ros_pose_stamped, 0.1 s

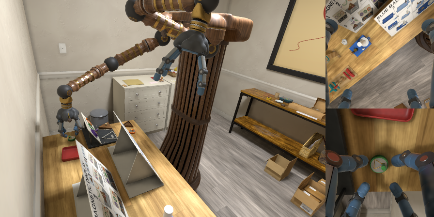R 825 -130 66, 0 0 -100, 67 -74 0, 68, tips 0 -44 179, 44 0 179, 0 44 179, -44 0 179. L 490 506 582, 21 -1 -98, 0 -100 1, 195, tips 0 110 179, 110 0 179, 0 -110 179, -110 0 179. Base. Camera 930 1010 772, -54 -73 -43, -83 55 10
right_pose: {position: {x: 0.8248, y: -0.1300, z: 0.0657}, orientation: {x: -0.934, y: -0.359, z: -0.001, w: 0.002}}
right_gripper: {position: 0.0685}
right_thumb: {thumb_x: 0.0000, thumb_y: -0.0439, thumb_z: 0.1786}
right_index: {index_x: 0.0436, index_y: 0.0002, index_z: 0.1788}
right_middle: {middle_x: 0.0002, middle_y: 0.0441, middle_z: 0.1786}
right_ring: {ring_x: -0.0438, ring_y: -0.0002, ring_z: 0.1788}
left_pose: {position: {x: 0.4896, y: 0.5059, z: 0.5818}, orientation: {x: 0.994, y: -0.002, z: 0.107, w: 0.005}}
left_gripper: {position: 0.1954}
left_thumb: {thumb_x: 0.0000, thumb_y: 0.1098, thumb_z: 0.1788}
left_index: {index_x: 0.1099, index_y: 0.0000, index_z: 0.1788}
left_middle: {middle_x: 0.0000, middle_y: -0.1099, middle_z: 0.1788}
left_ring: {ring_x: -0.1098, ring_y: 0.0000, ring_z: 0.1788}
base: {forward: 0.0000, left: 0.0000, turn_left: 0.000}

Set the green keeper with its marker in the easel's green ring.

right_pose: {position: {x: 0.8234, y: -0.1310, z: 0.0434}, orientation: {x: -0.940, y: -0.342, z: 0.001, w: -0.002}}
right_gripper: {position: 0.0610}
right_thumb: {thumb_x: 0.0000, thumb_y: -0.0399, thumb_z: 0.1786}
right_index: {index_x: 0.0386, index_y: 0.0002, index_z: 0.1788}
right_middle: {middle_x: 0.0002, middle_y: 0.0409, middle_z: 0.1786}
right_ring: {ring_x: -0.0388, ring_y: -0.0002, ring_z: 0.1788}
left_pose: {position: {x: 0.4900, y: 0.5061, z: 0.5815}, orientation: {x: 0.994, y: -0.002, z: 0.107, w: 0.005}}
base: {forward: 0.0000, left: -0.0002, turn_left: 0.000}
